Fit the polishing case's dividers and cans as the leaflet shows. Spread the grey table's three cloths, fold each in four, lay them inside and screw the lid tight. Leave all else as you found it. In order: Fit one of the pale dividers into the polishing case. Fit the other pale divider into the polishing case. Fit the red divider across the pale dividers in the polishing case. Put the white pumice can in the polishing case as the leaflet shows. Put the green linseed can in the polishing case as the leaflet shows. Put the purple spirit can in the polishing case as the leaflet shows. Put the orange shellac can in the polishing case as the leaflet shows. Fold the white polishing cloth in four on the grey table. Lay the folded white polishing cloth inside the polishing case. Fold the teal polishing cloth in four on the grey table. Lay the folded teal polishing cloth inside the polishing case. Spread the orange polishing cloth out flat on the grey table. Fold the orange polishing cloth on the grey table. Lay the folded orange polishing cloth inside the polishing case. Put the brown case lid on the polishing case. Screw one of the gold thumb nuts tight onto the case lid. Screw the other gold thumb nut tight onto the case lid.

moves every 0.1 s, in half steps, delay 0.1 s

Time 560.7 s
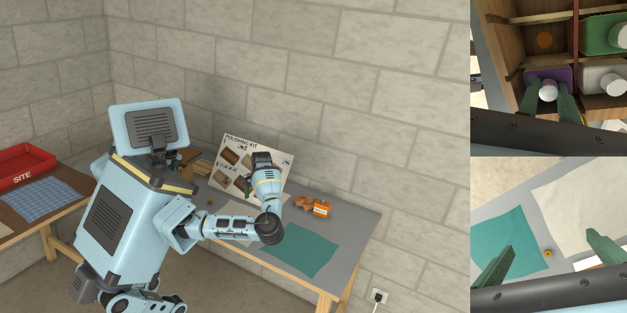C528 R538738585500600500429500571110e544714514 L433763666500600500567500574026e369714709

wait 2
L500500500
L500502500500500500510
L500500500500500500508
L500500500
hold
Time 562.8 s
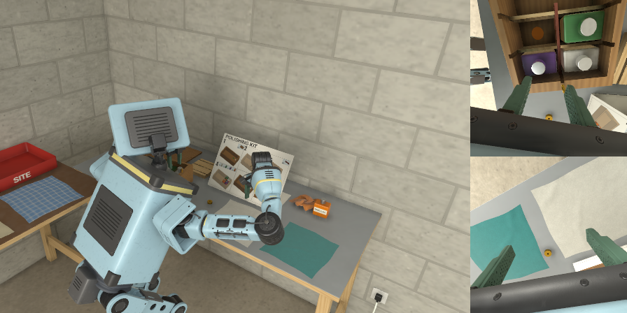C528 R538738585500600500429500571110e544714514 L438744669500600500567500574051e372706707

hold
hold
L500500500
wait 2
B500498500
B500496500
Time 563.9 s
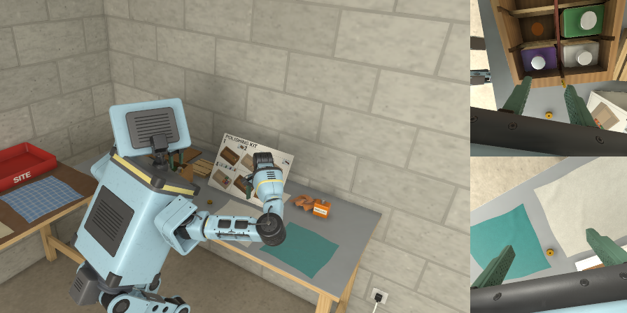C528 R541738583500600500429500571110e548714512 L441744667500600500567500574051e376706705

B502482500
B503480500
B503478500
B504476500
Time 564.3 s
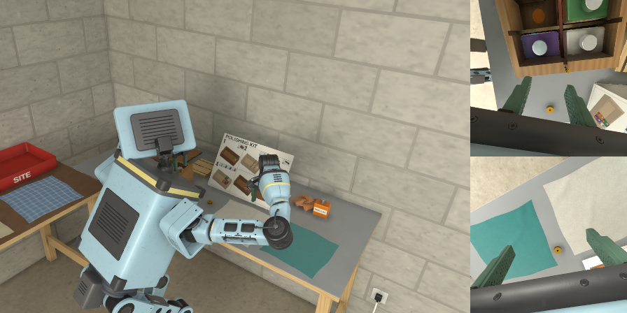C528 R548738578500600500429500571110e555714506 L447744662500600500567500574051e383706699

B504474500
B504471500
B504469500
B504468500
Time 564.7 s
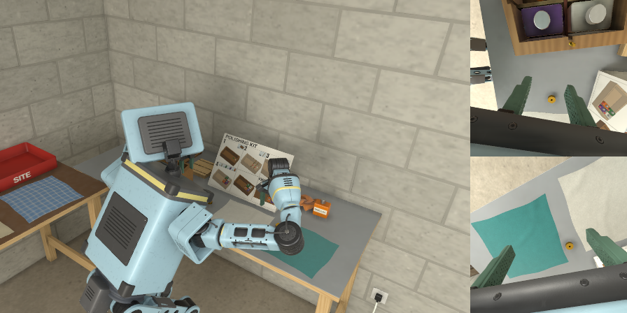C528 R557738571500600500429500571110e565714499 L457744655500600500567500574051e393706692

B505467500
B505465500
B505464500
B505463500
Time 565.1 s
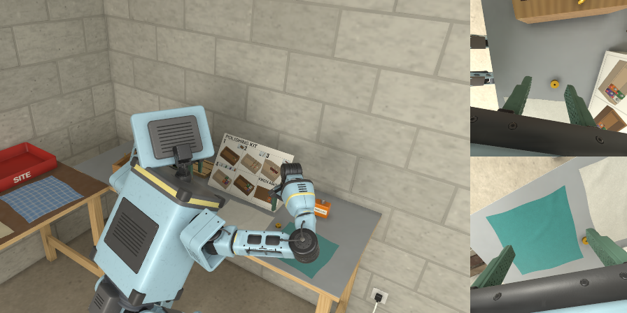C528 R571738561500600500429500571110e577714490 L471744645500600500567500574051e406706683

B506462500
B506461500
B506461500
B505461500
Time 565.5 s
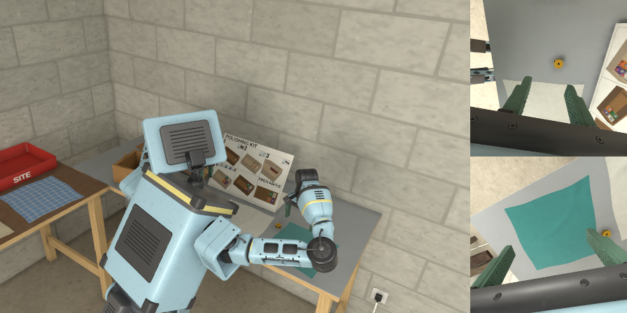C528 R584738552500600500429500571110e591714480 L483744636500600500567500574051e420706673

B505461500
B505461500
B506461500
B506462500
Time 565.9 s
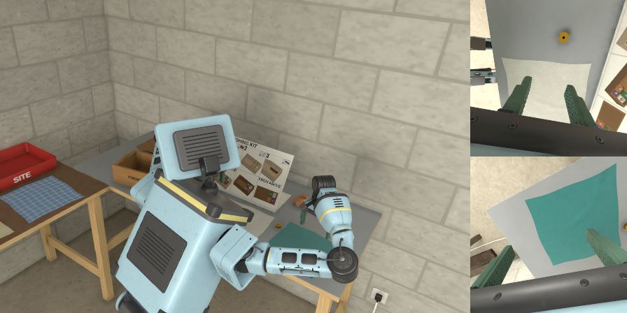C528 R598738541500600500429500571110e605714469 L497744625500600500567500574051e434706662

B505463500
B505464500
B505465500
B505466500
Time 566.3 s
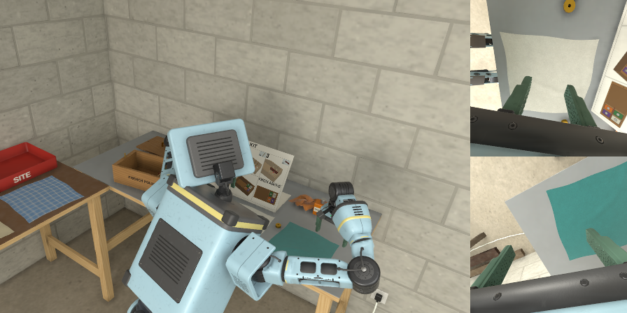C528 R612738530500600500429500571110e619714459 L512744614500600500567500574051e447706652

B505467500
B505469500
B504472500
B503473500
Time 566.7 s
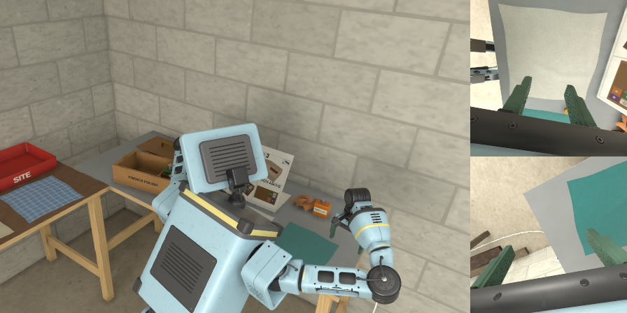C528 R623738523500600500429500571110e630714451 L522744607500600500567500574051e458706644

B503475500
B503477500
B503480500
B503482500
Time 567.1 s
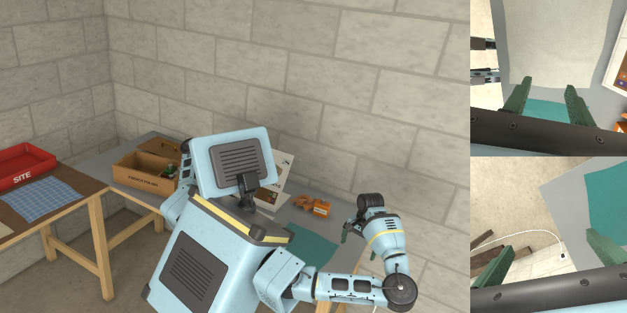C528 R631738516500600500429500571110e638714445 L531744600500600500567500574051e466706638

L498500502 B503485500
B502487500
B501490500
B501493500
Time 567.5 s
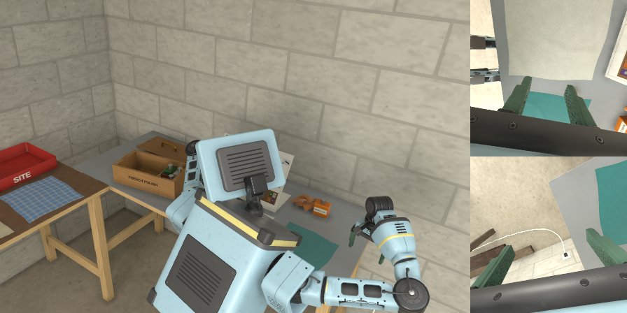C528 R637738512500600500429500571110e643714441 L537744596500600500567500574051e471706634

B501495500
hold
hold
hold
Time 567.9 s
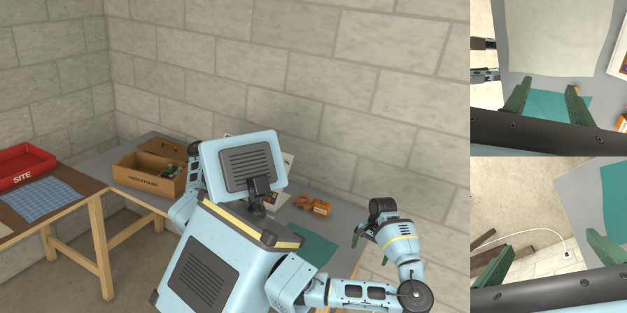C528 R638738512500600500429500571110e644714441 L538744595500600500567500574051e472706634

L510500502500496500500
L524502505500490498500
L542504507498484496500
L558504510498478496500
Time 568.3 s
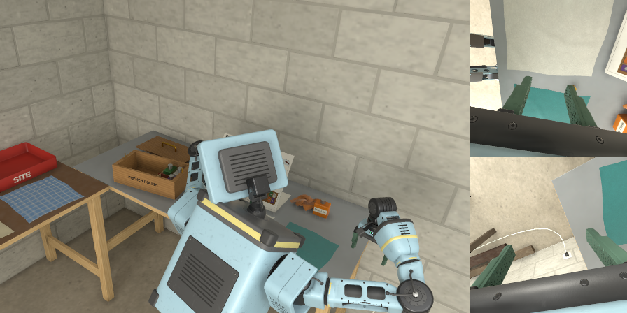C528 R638738512500600500429500571110e644714441 L541744596501600500563499578051e476706634

L574504512498472494500
L584504514498468492500
L586504516498468492500e554492491
L588504516498466492500e556488488
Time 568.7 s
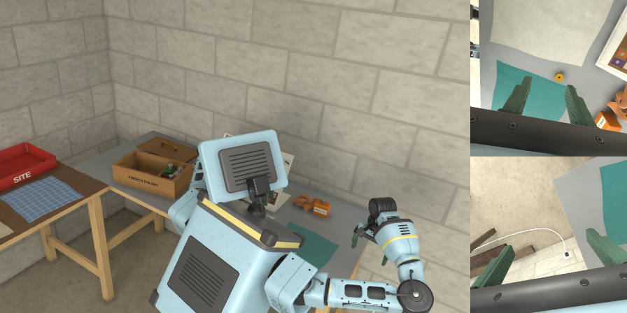C528 R638738512500600500429500571110e644714441 L558745599506600499544498590051e488705632

L588504516498466492500
L588506516496466492500
L585506520498466492500
L581506524500466490500
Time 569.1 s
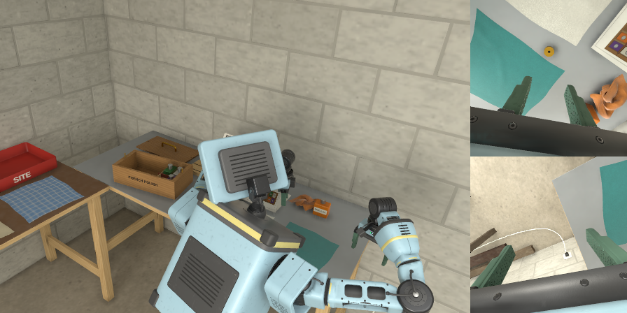C528 R638738512500600500429500571110e644714441 L577746603511599499520499598051e501704629

L577506530500468488500e544502485
L575508536500468488500e538502485
L571508540502468488500e536504485
L569508544502468486500e536504485
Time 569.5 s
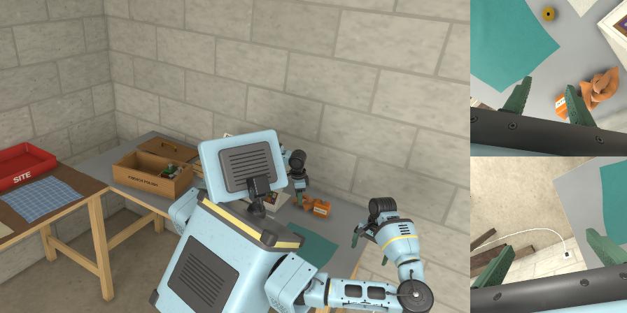C528 R638738512500600500429500571110e644714441 L594748610519598503495498600051e510705626

L569508546502468486500
L567510546504468488500
L565510544504468488500
L563510542502472488500
